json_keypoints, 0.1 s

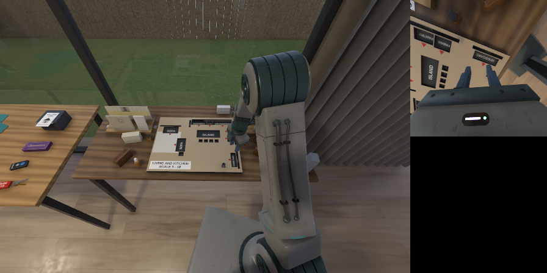R 491 174 111, 0 1 -100, -73 -68 0, 35. Base. Camera -4 173 777, 60 19 -78, 30 -95 0
{"arm": {"points": [491.6, 173.0, 231.1, 511.8, 192.6, 111.2, 471.2, 155.0, 111.0]}, "base": [0.0, 0.0, 0.000]}

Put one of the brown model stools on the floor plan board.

{"arm": {"points": [544.8, 150.5, 221.1, 558.6, 176.7, 101.2, 530.2, 125.5, 101.0]}}
